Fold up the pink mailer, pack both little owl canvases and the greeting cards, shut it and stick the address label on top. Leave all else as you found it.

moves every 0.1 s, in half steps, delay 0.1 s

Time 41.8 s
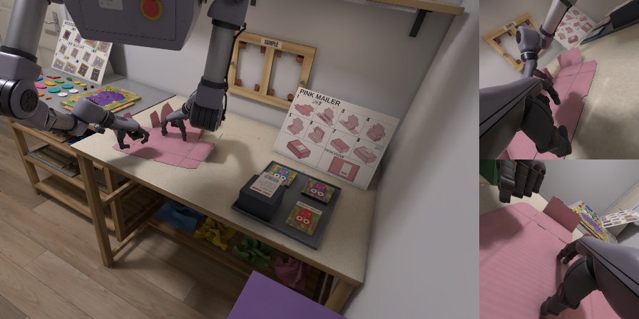C534 R445665522499600501406499535083t515498625i525596625m505596625r489540566l473538560e485595441 L414660483515599505416516447025t515481608i523426610m505456574r489460566l473462559e374579402

Rt500508501i500495501m500496500r500500498l500500498 L499536494484502514500
Rt500514501i500493501m500493500r500500497 L500542500491502507500
Rt500513501i500496500m500494500r500500497l500500497 L502536502
Rt500510501i500498500m500496501r500500497 L500524502498500502500
Rt500508501i500499500m500497501r500500497l500500498 L501512506
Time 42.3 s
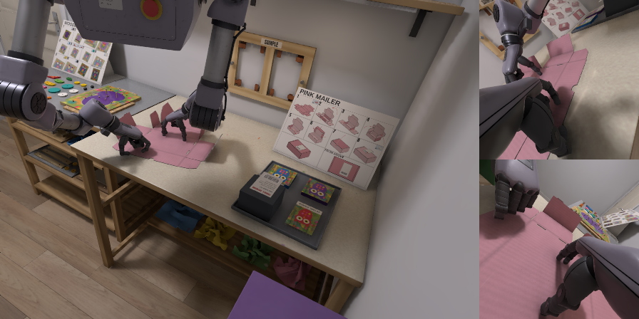C534 R445665522499600501406499535083t515497624i525593625m505595624r489540562l473538557e485595441 L414669483508600497415505448025t515481608i523426610m505456574r489460566l473462559e376583407

Rt500507501m500498501r500500497l500500498 L504506513
Rt500505501i500500501r500501498 L506502515
Rt500504500i500501500m500499501r500501500l500501499 L504500515
Rr500500502l500501500
Rt500503501l500500501 L503500508504500499500t497497499
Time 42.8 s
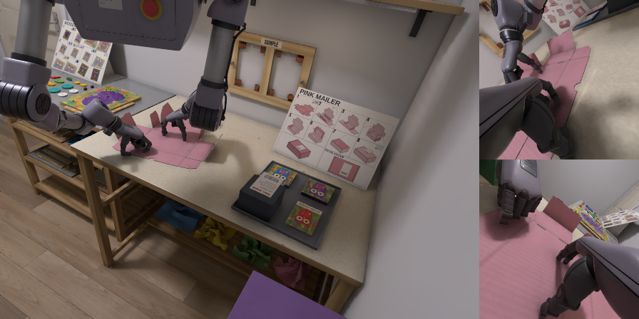C534 R445665522499600501406499535083t515496624i525593626m505595625r488541560l473539555e485595441 L414669486508600496415504447028t519484609i523426610m505456574r489460566l473462559e376584410

Rt500503501m500500501r500499502l500500502 L503496506511500489500t495497499
Rr500500502 L503488504521500480500t495496498
Ri500502500r500500502l500500502 L500482504529498475500t494495498
L500476504533498474500t494493498
Rt500502500r500500501 L499474508533496476500
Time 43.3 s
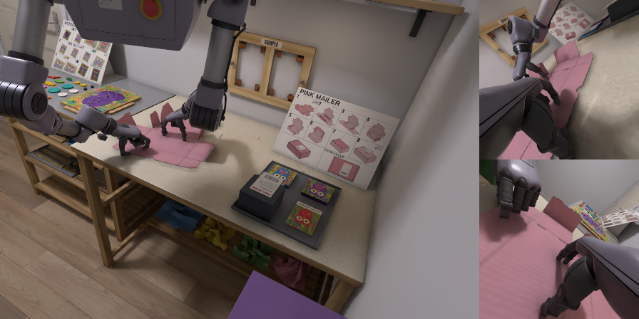C534 R445665522499600501406499535083t515497624i525594626m505595625r489541563l473538557e485595441 L415666486523596514418527449029t517485609i523426610m505456574r489460566l473462559e377582405

Rr500500501 L501470510531496478500t494492498
L502470514522496483500t495491497
Rl500499501 L504470519513498490500t495490497
L503476510503502494500t502500500
L503478506t503504502
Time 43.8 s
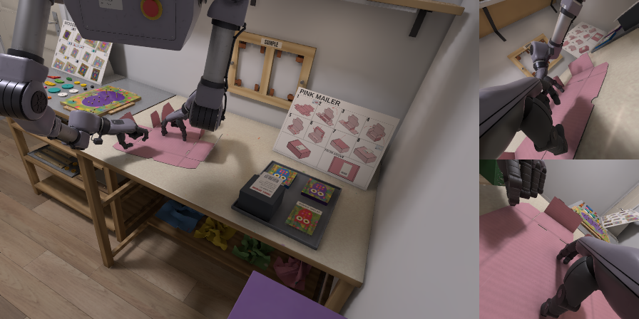C534 R445665522499600501406499535084t515497624i525595626m505596624r489541564l473538558e485595441 L416658489535589529424545453021t512477607i523426610m505456574r489460566l473462559e378580404

Rr500500501 L501486504t503504502
L500496500
Lt501501500
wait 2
L499500496498500500500
L499502494496500501500
